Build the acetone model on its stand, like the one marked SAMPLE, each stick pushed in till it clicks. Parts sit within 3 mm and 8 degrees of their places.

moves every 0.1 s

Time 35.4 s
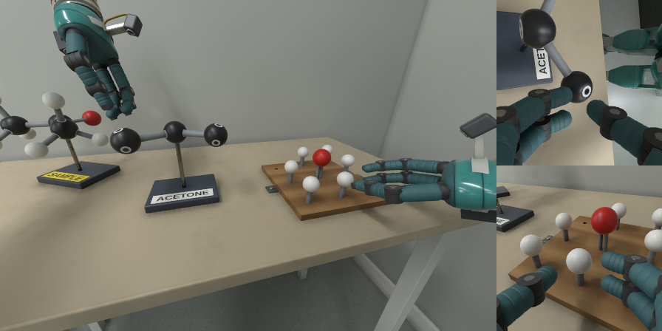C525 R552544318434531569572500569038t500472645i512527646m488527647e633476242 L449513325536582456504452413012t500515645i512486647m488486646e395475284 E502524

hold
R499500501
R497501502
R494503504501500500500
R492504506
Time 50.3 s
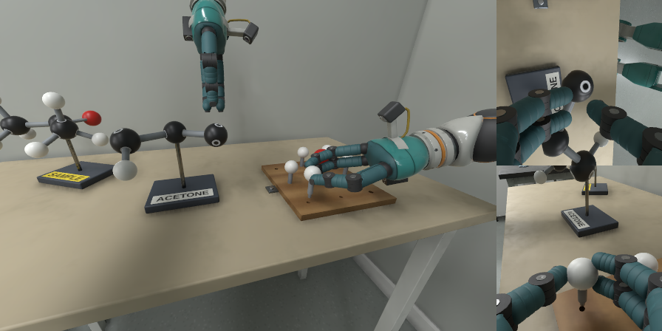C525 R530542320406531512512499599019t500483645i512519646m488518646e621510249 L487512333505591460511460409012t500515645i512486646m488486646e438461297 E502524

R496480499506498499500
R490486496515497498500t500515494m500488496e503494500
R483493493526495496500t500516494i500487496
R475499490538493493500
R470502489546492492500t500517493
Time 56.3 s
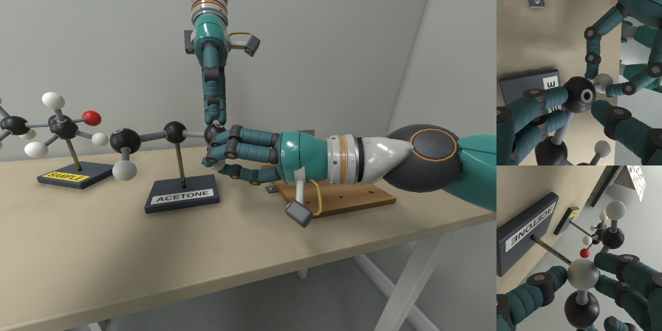C525 R491534315407516533468421447023t500481645i512521647m488521646e606526252 L487517330505591460511460409020t500519646i512482647m488482647e435463297 E502524

Rt500497500i500503500m500502500
R501500499t500493500i500505500m500506500 L500498501
R504500498t500493501m500507500 L499496502
R509498497t500494501 L499492503
R513498496i500502500m500502500 L500488505t500504500i500496500m500496500
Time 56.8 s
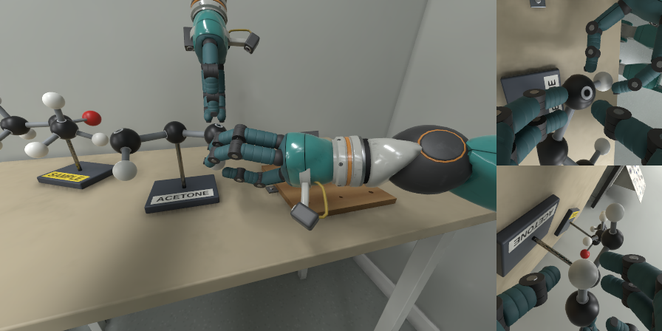C525 R493534314407516532468421447036t500474645i512526647m488528646e608525251 L487515331505591460511460409020t500519646i512482647m488482647e436462297 E502524

R515497495m500499500 L500485506t500509500i500491500m500491500
R514497495t500505500i500496500m500496500 L499486506
R510498497t500512500i500488500m500488500 L499490505
R505499498i500488500m500488500 L500495503m500497500
R502500500t500506500i500495500m500490500 L500498501
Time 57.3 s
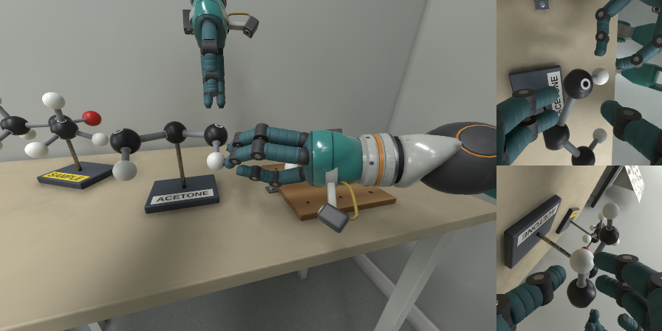C525 R499533312407516532468421447025t500480646i512521647m488522647e612525246 L487510334505591460511460409037t500528646i512474647m488474647e440460297 E502524

R501500501t500503500i500496500
R501499503499500500500t500507497i500494498m500496498
R503496508498499499500t500501500i500498500m500499500
R509491519496498497500 L500501500501498502500
R515486530494498496500 L501501499503496505500
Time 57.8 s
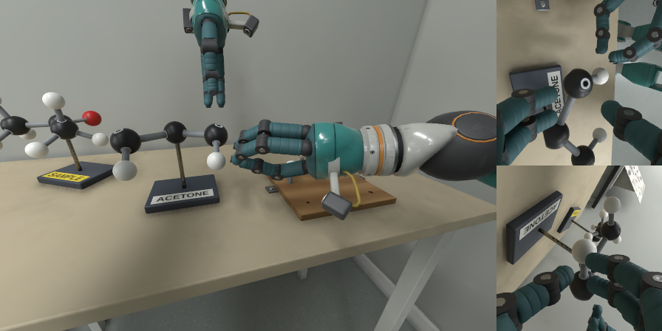C525 R501532316407519531467420449011t500486645i512514646m488514646e612523249 L487509334504592460512460409038t500528646i512473647m488473647e440460297 E502524

R522481540493497496500e499478524 L503501499507492511500
R527477546491497495500 L505502498512486516500
R529473549490498495500 L509503497519480519500
R528470549490498495500 L511503497525476519500e502474494
R526469548489499494500 L513503497530475515500
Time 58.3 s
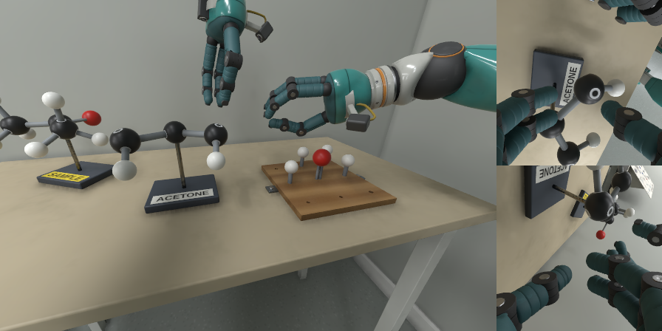C525 R515519339408531522463416462013t500485646i512514647m488514647e609510264 L490511333485598486546494411038t500528646i512473647m488473647e440451296 E502524

R523466549488500493500 L515503497533474511500
R515463547486502492500 L517504497535474505500
R503458544485504491500 L518506497536476499500
R483457531484507490500e463446532 L519507497537478494500
R465460517485510489500e465450523 L521510496537479490500
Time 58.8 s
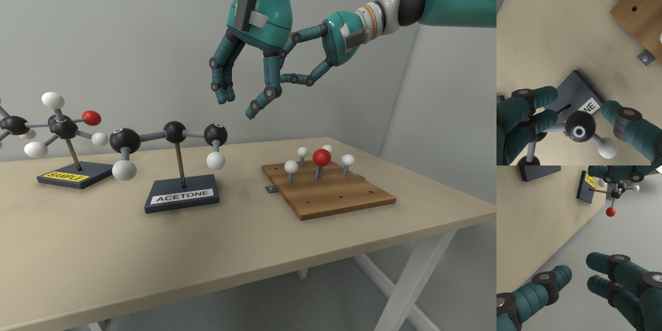C525 R519499362414549515450415487013t500485646i512514647m488514647e593485283 L498514333473588538578543454038t500528646i512473647m488473647e445440292 E502524

R452466503488512490500e472461515 L524513496536482486500
R446473492490512492500e478470510 L526517495536485484500
R443481485492512495500e481477507 L528524494535488481500
R442483481494511496500e480478505 L530528493534491478500
R443485478495511497500e478478504 L531536492530496477500
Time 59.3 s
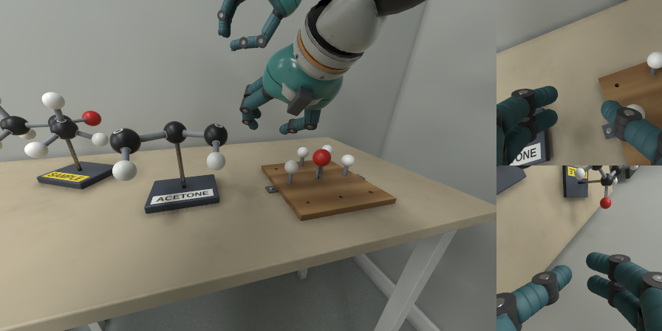C525 R494486360424561522439421511013t500485646i512514647m488514647e580468289 L511522332479560577595533500038t500528646i512473647m488473647e463447291 E502524

R445490477495510498500e475480504 L530543491525499479500
R453491480496508499500 L526540493519501484500
R463494484497507499500 L519534496512502489500
R477497490 L511523500507502494500
R489498495500502500500 L505512503503501497500
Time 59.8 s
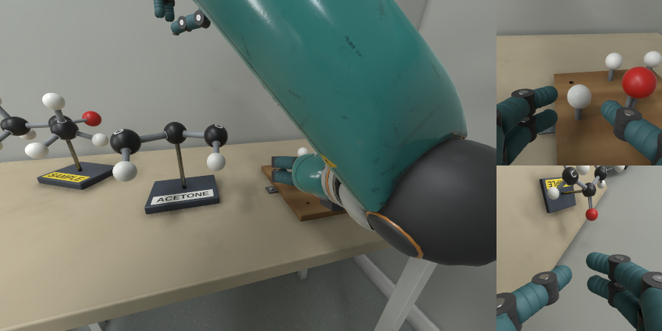C525 R469481350430566529440425525013t500485646i512514647m488514647e568461290 L524541329493533594600502507038t500528646i512473647m488473647e478470289 E502524

R497499499500501500500 L501505504
hold
R500500500
L500500500
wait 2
L500501502
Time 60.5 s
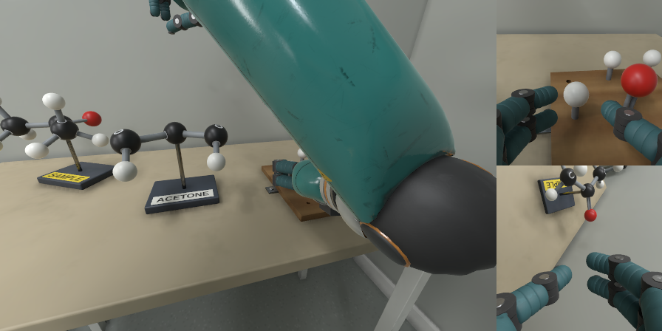C525 R468481349431566529440425526013t500485646i512514647m488514647e568460290 L525543330494532595600500507038t500528646i512473647m488473647e478471288 E502524

L499502504501501500500
L498503508
L497504511
L498504513
L499504513t500496500i500504500m500504500
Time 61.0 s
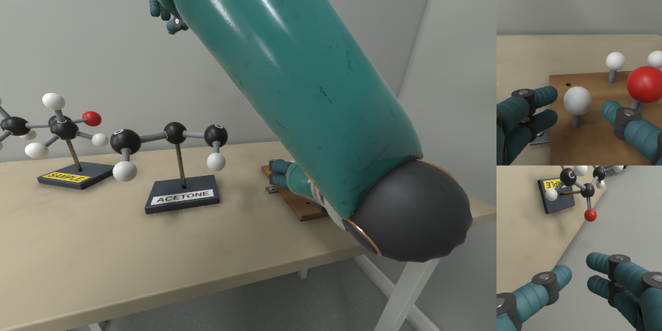C525 R468481349431566529440425526013t500485646i512514647m488514647e568460290 L524545333495531595600500506038t500528646i512473647m488473647e477472289 E502524

L499503510t500495500i500505500m500505500
L499502506t500495500i500505500m500505500
Lt500495500i500505500m500505500
Lt500495500i500505500m500505500
Lt500495500i500505500m500505500
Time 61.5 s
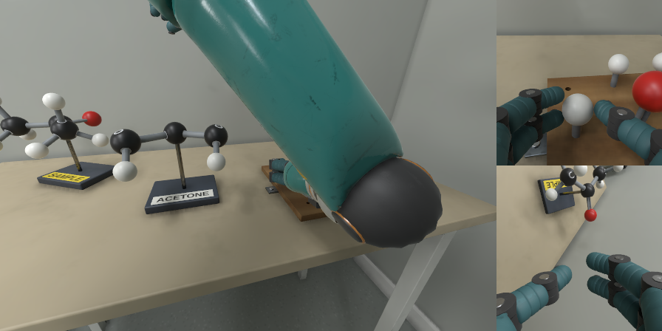C525 R468481349431566529440425526013t500485646i512514647m488514647e568460290 L524546337495531595600500506025t500521646i512480647m488480647e477473289 E502524

Lt500495500i500505500m500505500
Lt500500499i500505500m500500499
Lt500492497i500506498m500506498
Lt500484493i500511495m500512495
L500498500t500480492i500513494m500515495
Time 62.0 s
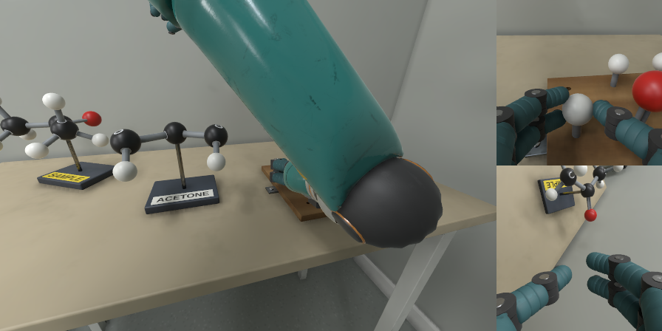C525 R468481349431566529440425526013t500485646i512514647m488514647e568460290 L524546337495531595600500506021t500520645i512483647m488481646e477473289 E502524

L500495500t500485494i500510496m500512496
L500488500
L500482500t500485494
L500476499499500500500i500511496m500512496
L497475497497501498500
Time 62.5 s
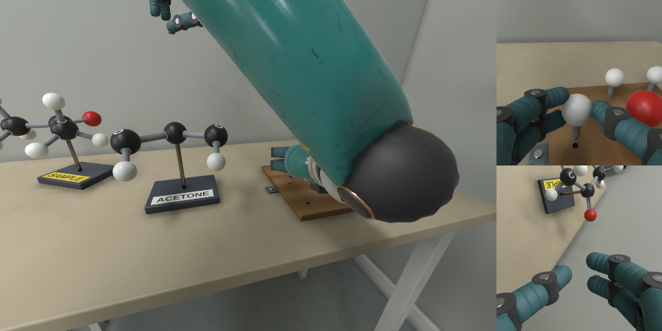C525 R468481349431566529440425526013t500485646i512514647m488514647e568460290 L524538337495531595600500506019t500518645i512483646m488482646e475467290 E502524

L493474492491502495500t500484494m500513496
L487474486484503492500i500512496
L479474479476505489500t500482493i500513495m500514495
L472475473470507487500t500481492i500514495m500515495
L467477470468507485500t500480491i500515494m500517494
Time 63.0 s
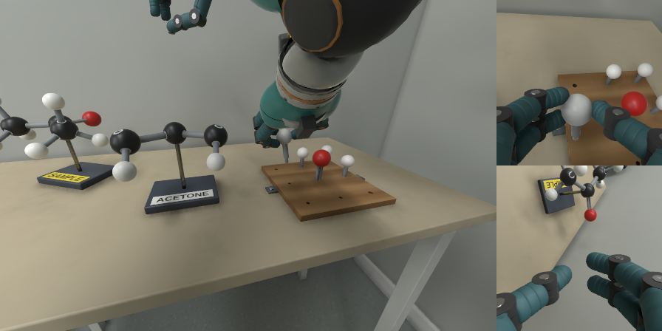C525 R468481349430566529440424526013t500485646i512514647m488514647e568460290 L516525328509561579599485500019t500518645i512483646m488482646e450448294 E502524

L463482468468507484500
L460487469468506484500
R500502499 L457491469468505483500e412493470
R499507494 L455495470469503480500
R499514488500500499500 L454499472471501477500
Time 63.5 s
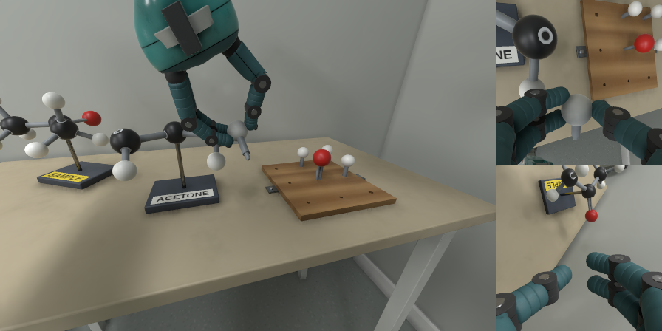C525 R468481349431566529440425526013t500485646i512514647m488514647e569461291 L497519312535586537591460506018t500518645i512483646m488482646e403442282 E502524

R499521481499499499500 L454502476474499477500
R500529475499499499500e515507499 L455505479476498478500e439533452
R501533470 L456508482479496478500
R502534467 L456510485481493477500
R501534466 L457510488483490476500
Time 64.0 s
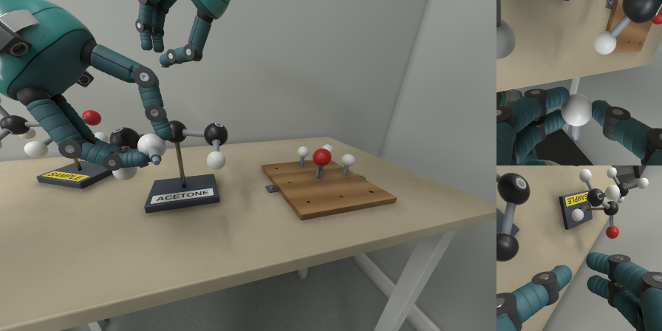C525 R467497335431566529439425526013t500485646i512514647m488514647e577465290 L472521299572570502565433536018t500518645i512483646m488482646e372456257 E502524

R502534466 L459512491487488476500
R502533466 L460513495490486476500
R501529469 L463514499493483477500
R499525475500501500500 L466515504497480479500
R498521480 L467516509501478480500
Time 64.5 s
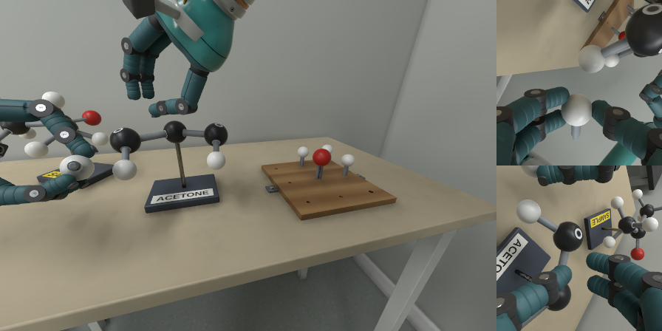C525 R468512319431566529439425526013t500485646i512514647m488514647e582472289 L453526297592538513523423559018t500518645i512483646m488482646e363462238 E502524

R496515487 L470516517505475481500
R496510494500500500500 L472516526509472483500
R497506499 L477516535513472486500e499533507
L482515541516472490500
L491512540515476494500
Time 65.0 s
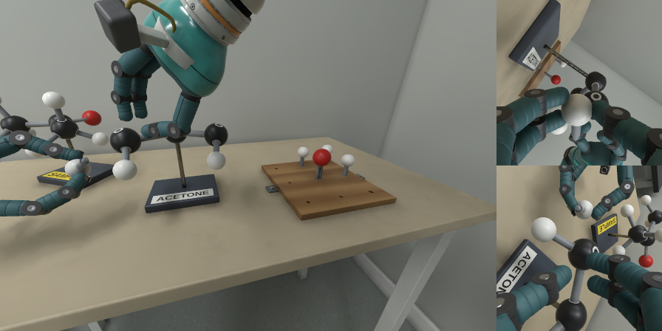C525 R466518314431566529440425526013t500485646i512514647m488514647e581476289 L438533312581504558472415545018t500518645i512483646m488482646e362477239 E502524

L498508533512481497500
R500500500 L503502522509488498500
L505498511505493499500
L504498504
L503499500
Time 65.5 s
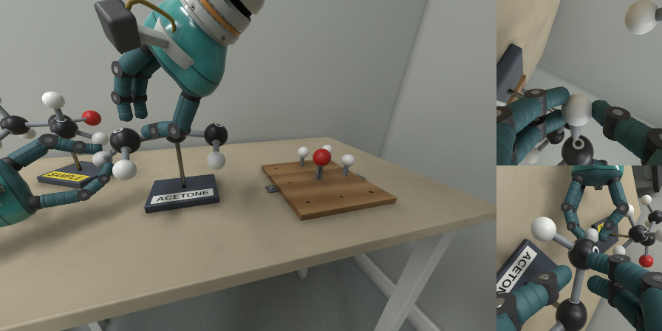C525 R466518314431566529439425526013t500485646i512514647m488514647e581476289 L437535325564489576459411522018t500518645i512483646m488482646e363489242 E502524

L502499500
L501499500
hold
hold
R499500501 L501498500501501500500
R498501501 L502496501502502500500
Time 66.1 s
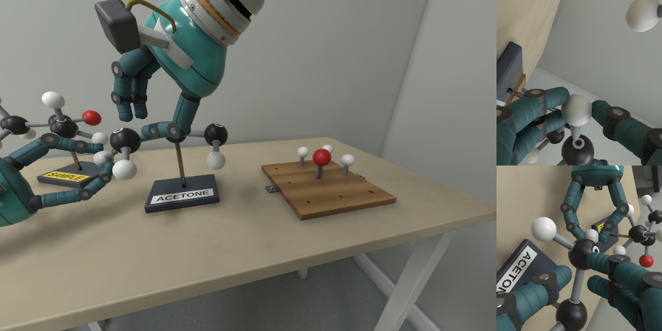C525 R466518314431566529439425526013t500485646i512514647m488514647e581476289 L438535325564489576459411521018t500518645i512483646m488482646e363489242 E502524

R495502503 L502496501502502500500
R493504504 L502497501501502500500
R492505504 L503497500
R493506503 L504497499
R493507503 L504497498
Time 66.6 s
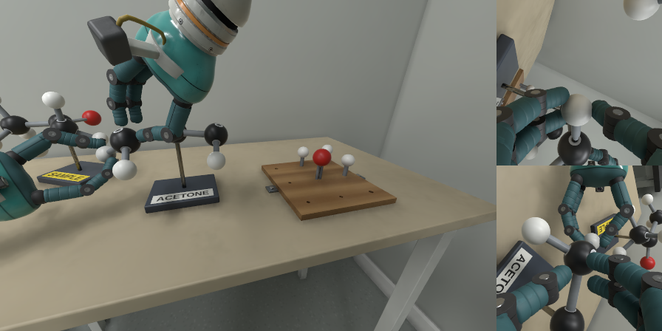C525 R463520316431566529439425526013t500485646i512514647m488514647e577478290 L439533325566487574460411521018t500518645i512483646m488482646e364489242 E502524

R494506503 L504498498
R495504502 L504498498
R497502501 L505498498
hold
hold
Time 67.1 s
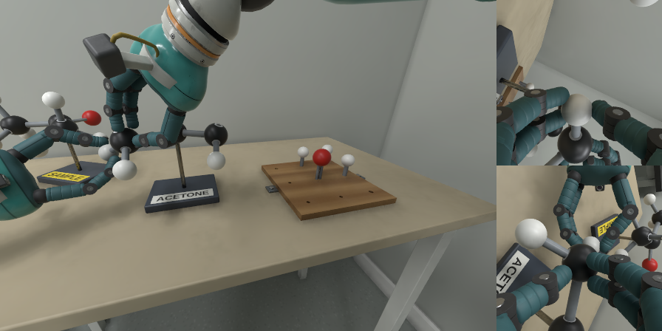C525 R460522317431566529439425526013t500485646i512514647m488514647e575479290 L441532324566488574460411521018t500518645i512483646m488482646e363489242 E502524

hold
R498502501 L503498499t500471485i500523490m500524489
R495503502 L506496497t500467481i500527487m500528487
R494504502 L508495496t500466480m500529486
R493504502 L511494496i500528486
R492505502m500497500e492500501 L512493495
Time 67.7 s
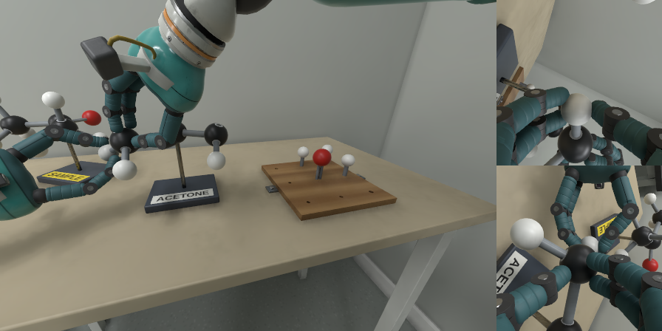C525 R459522318431566529439425526014t500484645i512514647m488516647e574479290 L442532324565489575460411521017t500517644i512483646m488483646e363488242 E502524

R491506503 L513492495
Rt500504499i500496499m500495498 L513492495
Rt500505499
hold
hold
R496504501t500504500i500497499m500496499 L509494497
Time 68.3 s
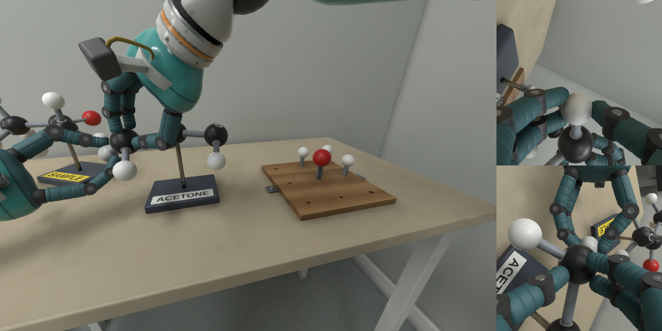C525 R459523318431567529439425527015t500483644i512514646m488516647e573478291 L442532323564489576460411521017t500517644i512483646m488483646e363488241 E502524

R500502499t500501500i500499500m500499500 L505496499
R503500498t500499500i500501500m500501500 L502499501
R505498498 L499500502
R506496497 L497501502
R505496498i500504500m500502500 L496502503
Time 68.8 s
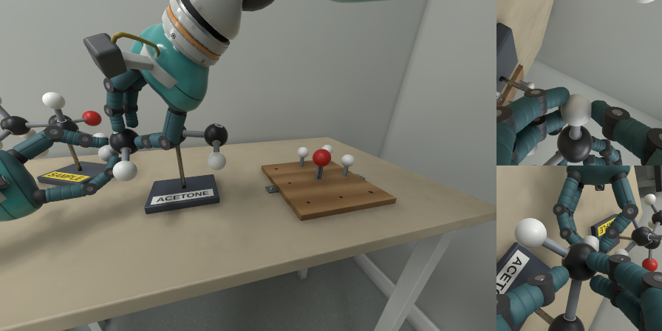C525 R461522317431566529439425526016t500482644i512514646m488517647e575478290 L441532324566487574459411521017t500517644i512484646m488482646e363489242 E502524

Rt500500501 Li500527487
Rt500499501
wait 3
Lt500473486i500521491m500522491
Lt500490497i500507498m500508498
Lt500501500i500499500m500499500
Lt500502500i500498500m500498500
Lt500502500i500498500m500498500
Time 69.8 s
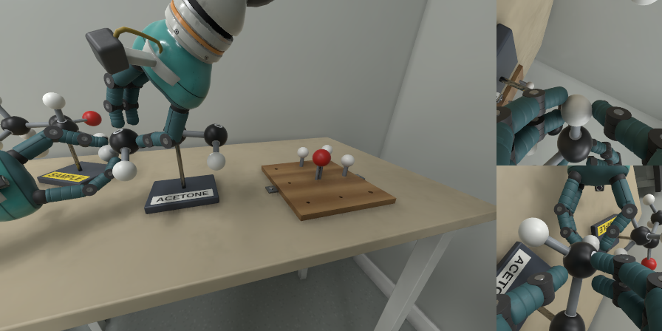C525 R462521317431566529439425526020t500481645i512518646m488518647e576478290 L441532324566487574459411521022t500519645i512482646m488480647e363489242 E502524

hold
R500499500 Lt500503500i500497500m500498499
R501498499 L499500499t500507500i500493500m500495499
R503497499 L497500497i500493500m500494499e500495502
R506495498 L494501493t500505500e498493498
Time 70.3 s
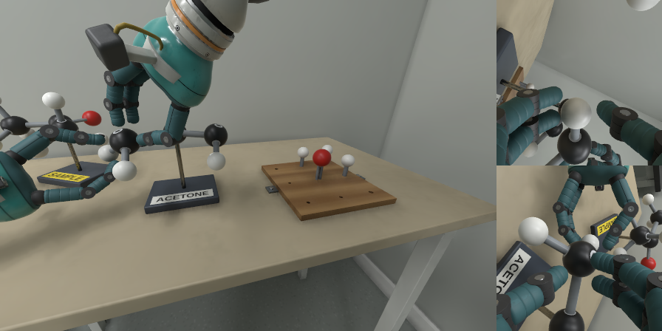C525 R462521316431566529439425526020t500481645i512518646m488518647e577478290 L440532324566488574459411521033t500525645i512476646m488474646e363488242 E502524

R510491496t500503500i500496500m500496500 L491501489m500498500
R514489496t500503499i500497499m500496499 L491502486
R518487498501502501500t500515494i500488496m500488495 L493502483501500501500t500505500i500495500m500496500
R526488504502505502500t500503499i500497499m500497499 L501502478502501502500t500507500i500493500m500495500
R531489509503508503500t500512495i500490496m500490496 L509501475503501503500
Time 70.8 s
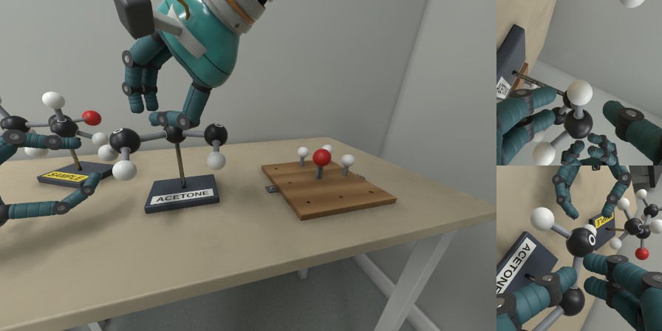C525 R469515315431565532441424527005t500489642i512511645m488511644e586475287 L436533317566488574461410520041t500530645i512472646m488471646e362485238 E502524

R527492509503507503500t500493503i500504502m500505502 L512501480503501503500
R518494506502505502500t500504499i500496499m500496499e516497493 L510500487502500502500e498506491
R512496505502504501500t500492504i500506503m500506503 L511501490501501501500e497516480
R511496505502504501500 L510501490502501502500e497524469
R512497504501503501500 L506500491502500503500e498525465
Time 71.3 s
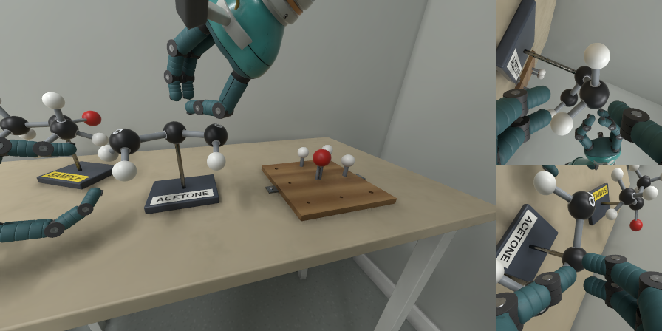C525 R481512319432561542447420529005t500489644i512511645m488511645e595475283 L442534308568488573464408517050t500534645i512467646m488468646e360491229 E502524

R512496504501503501500 L505499491502500503500e500521470
R512497505501504501500 L506500491502500502500e501518476
R512496506502504501500 L507500491502500502500e503517479
R515496506502504502500 L511500490502500503500e505521475
R527492510503507503500 L524500483504500506500e515541459
